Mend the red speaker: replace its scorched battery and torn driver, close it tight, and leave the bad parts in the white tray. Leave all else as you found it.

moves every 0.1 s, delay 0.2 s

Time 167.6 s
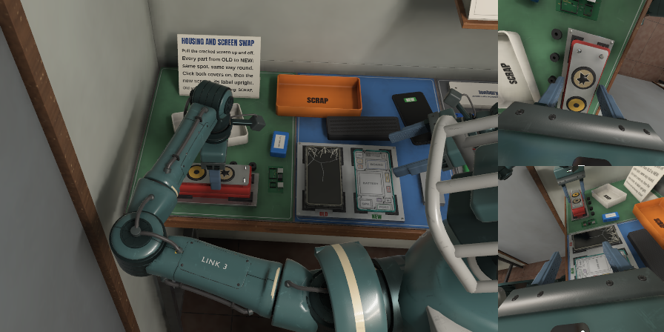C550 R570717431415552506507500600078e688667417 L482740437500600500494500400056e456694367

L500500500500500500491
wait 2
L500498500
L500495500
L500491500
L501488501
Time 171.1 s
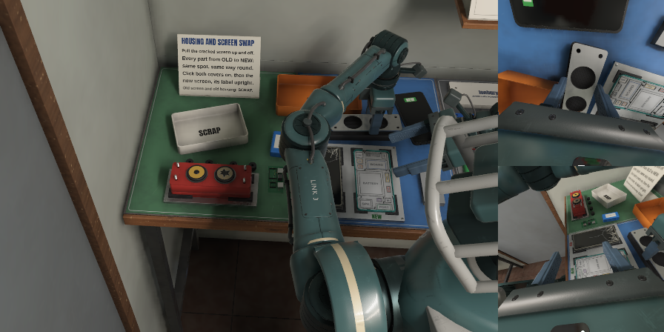C550 R570717431415552506507500600078e688667416 L571746479500600500499500400052e524693420

L499505502500501500500
L499506501
L500505500501500500510
L500503500501500500508
hold
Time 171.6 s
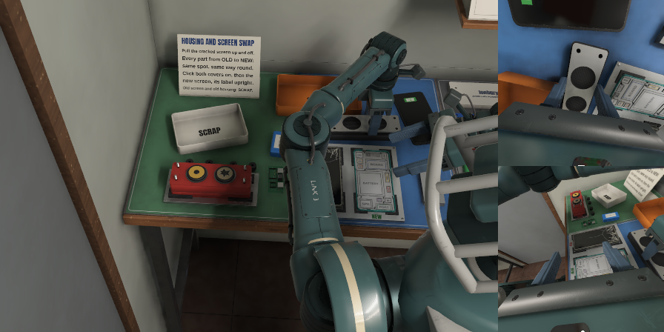C550 R570717431415552506507500600078e688667416 L570747479500600500498500400053e524694420

hold
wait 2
L500499500
L500497500
L500494500
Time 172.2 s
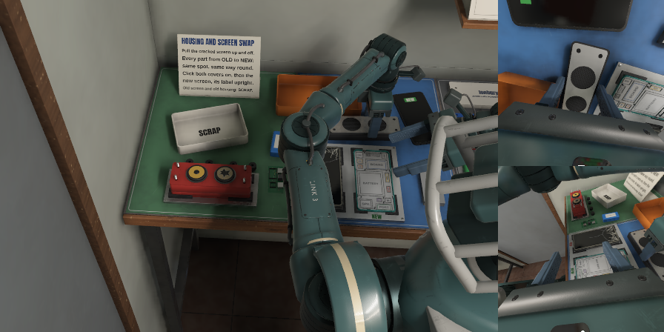C550 R570717431415552506507500600078e688667416 L570748479500600500498500400060e524694420

L500491500
L500487500
L499485499500500500516
L491484495
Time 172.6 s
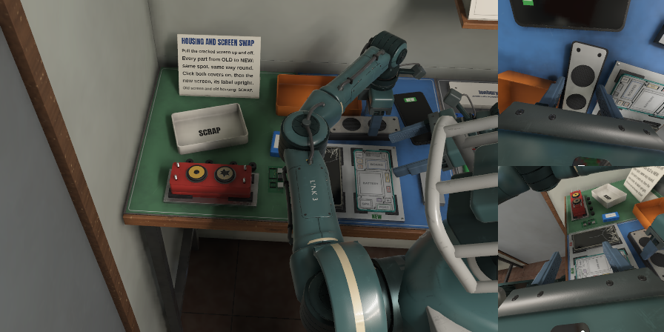C550 R570717431415552506507500600078e688667416 L570745479500600500498500400060e524693420

L481485491
L469489485e462491492
L460494479
L455497477499501500500
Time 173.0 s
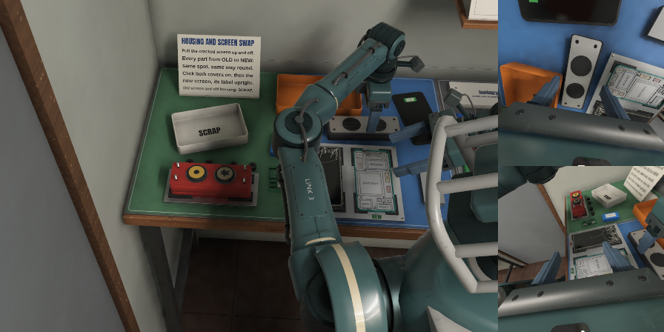C550 R570717431415552506507500600078e688667416 L565738477500600501498501400076e514689418

L454498477
L454498476500501500500
L455498477e457498474
L454498477
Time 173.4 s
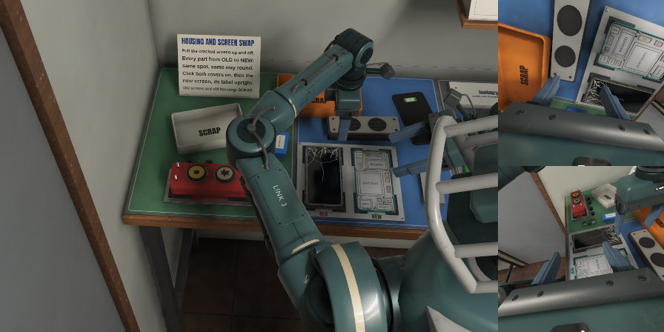C550 R570717431414552506507500600078e688667416 L545737467500600500497500400076e492689410

L455498477499501500500
L455498476
L455498477
L454498477
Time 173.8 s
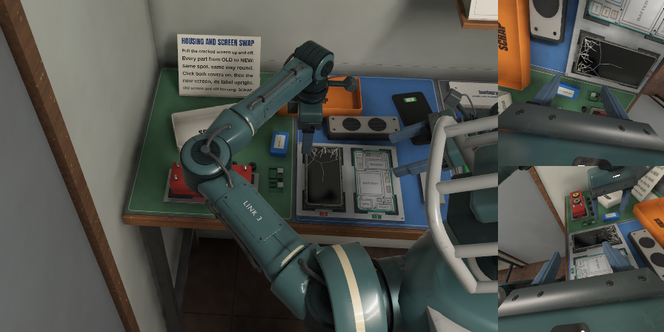C550 R570717431415552506507500600078e688667416 L525736457501600500496500400076e476690397

L455498477500501500500e474501465
L455497477e477499464
L456498477499501501500
L457499478
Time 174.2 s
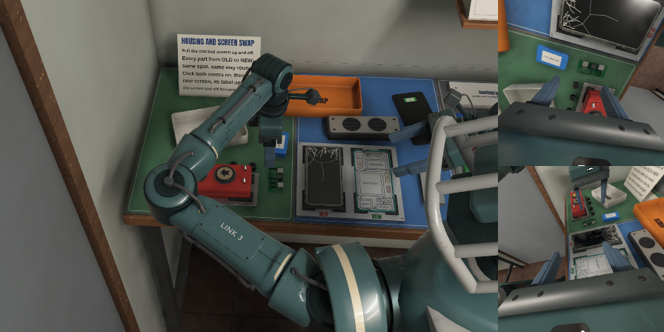C550 R570717431414552506507500600078e688667417 L505735447501600501495501400076e464691382

L460500480
L471502485
L482502490500501500500
L492501496
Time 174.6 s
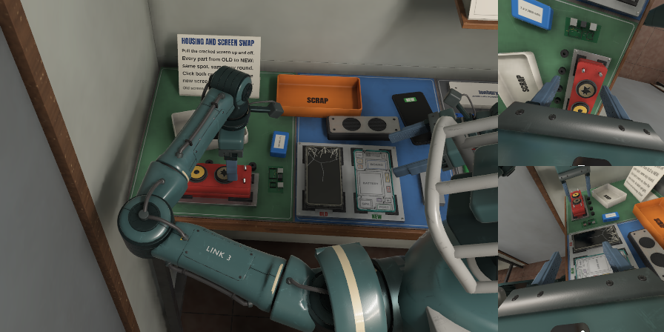C550 R570717431415552506507500600078e688667416 L488735438500600500494500400076e457693369

hold
hold
hold
hold
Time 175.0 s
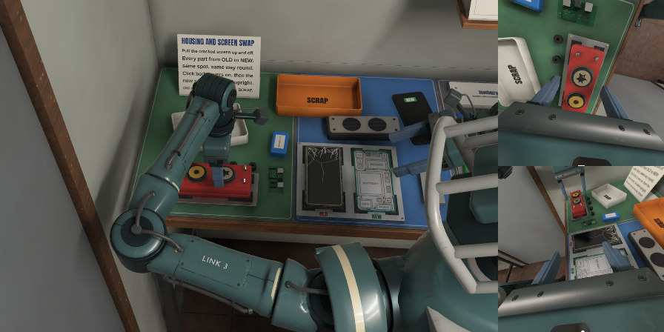C550 R570717431415552506507500600078e688667416 L484735436500600500493500400076e457693368

L500503500500499500500
L500507500
L500512500
L500514500
L500515500
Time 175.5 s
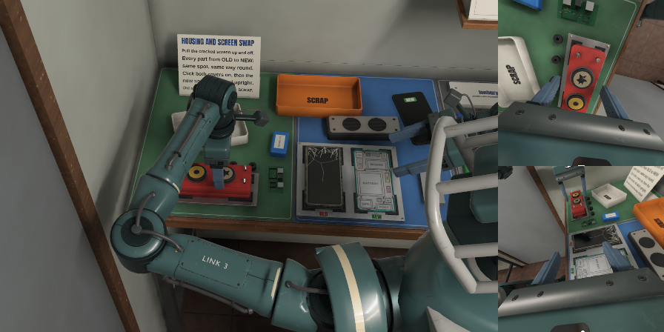C550 R570717431415552506507500600078e688667416 L484738436500600500494500400076e457694367

L500514500
L500511500
L500507500
L500504500
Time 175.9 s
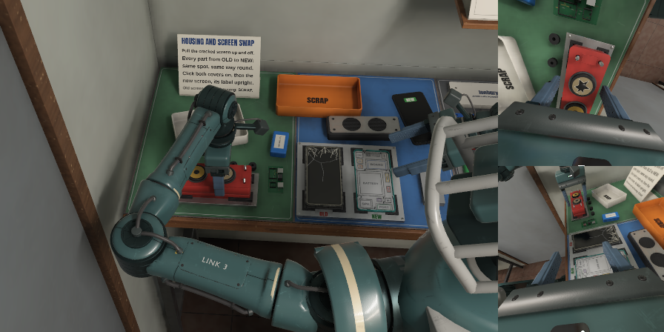C550 R570717431415552506507500600078e688667416 L484744436500600500494500400076e456696367

hold
L500500500
L500500500500500500476
hold
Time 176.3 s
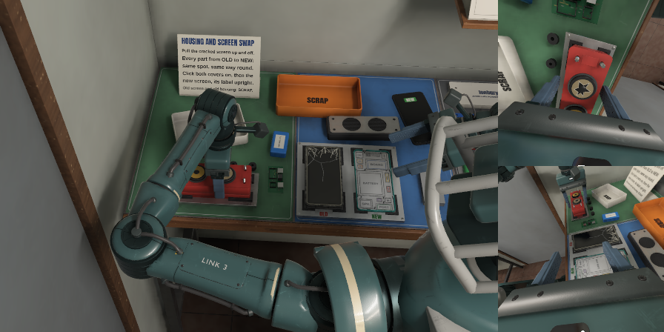C550 R570717431415552506507500600078e688667416 L484745436500600500494500400076e456696367

hold
hold
hold
hold
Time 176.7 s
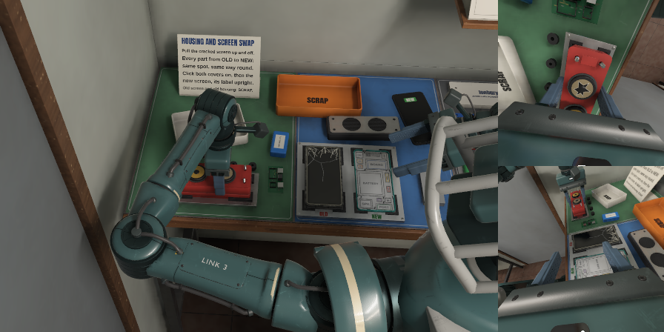C550 R570717431415552506507500600078e688667416 L484745436501600500494500400059e456696367

hold
L500499500500500500490
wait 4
L500497500
L500494500
L500489500
L500484500
L500478500e501490501
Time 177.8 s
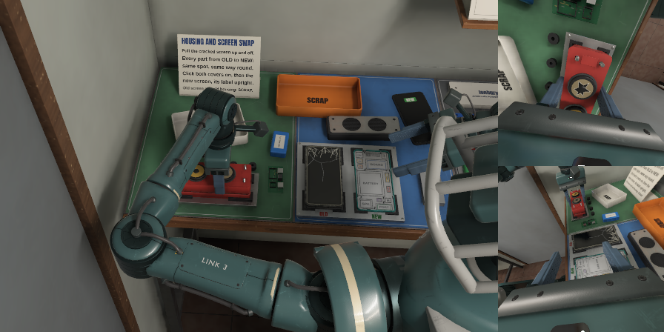C550 R570717431415552506507500600078e688667416 L484743436501600500494500400059e456696367

L502474501
L512478506500499501500
L524484512
L535493518500498500500
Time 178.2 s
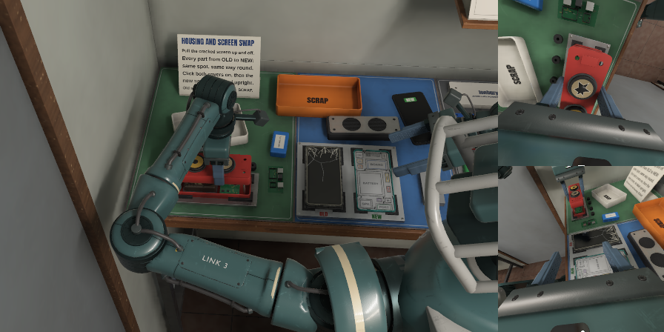C550 R570717431415552506507500600078e688667416 L485734437501600500495500400059e458692370

L542499522500498500500
L545502523500498500500
L545503523500497500500e522495535
L545503523e524493533
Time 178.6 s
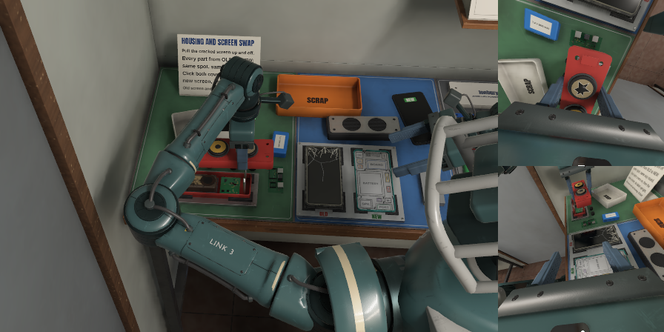C550 R570717431415552506507500600078e688667416 L501731445500600500497500400059e465690383

L545502522501498500500e526494532
L544502522501497500500e528498531
L544503522500497500500e532498531
L545503523500498499500e535498530
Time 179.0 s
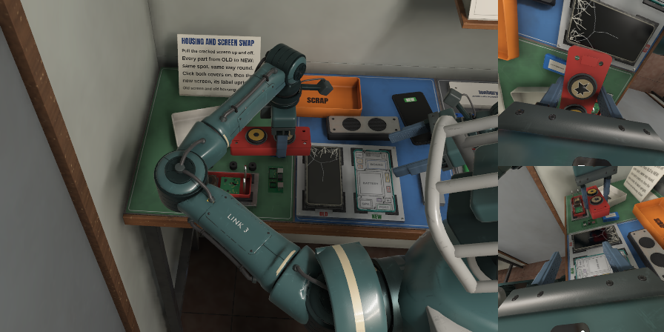C550 R570717431415552506507500600078e688667416 L521733454500600500501500400059e476688398

L545502523500498499500e537499528
L544502523501498500500e539498525
L544502523501498500500
L545502522500497500500
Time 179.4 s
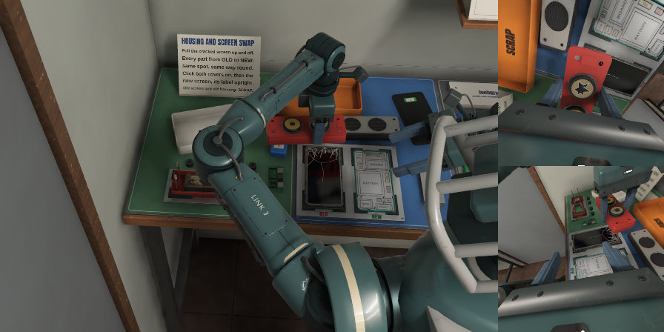C550 R570717431415552506507500600078e688667416 L540734464500600499505499400059e493687410

L544502522500497500500
L544504522501498500500
L542505521501498500500
L532509517
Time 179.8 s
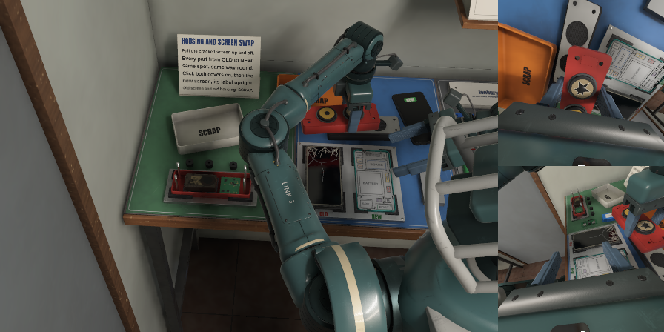C550 R570717431415552506507500600078e688667416 L560735474500600499509499400059e514688418

L520512511500499500500
L508513505
L502511502e502502500
L499507500
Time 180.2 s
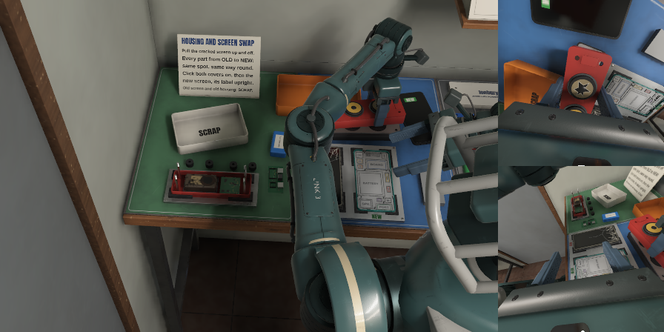C550 R570717431415552506507500600078e688667416 L572740480500600499511499401059e527691420

L499504500
hold
hold
hold
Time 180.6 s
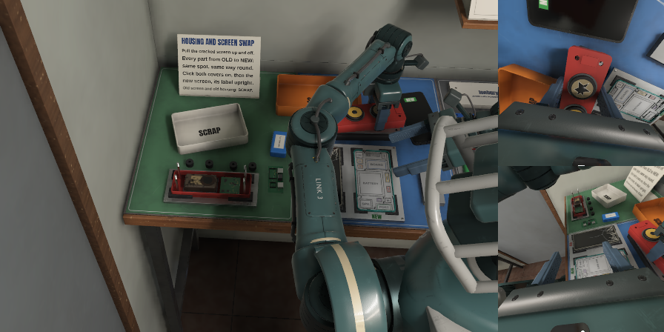C550 R570717431415552506507500600078e688667416 L572743480500600500511500401059e527692420

L500503499
L500506499
L500506500
L500505500500500500510
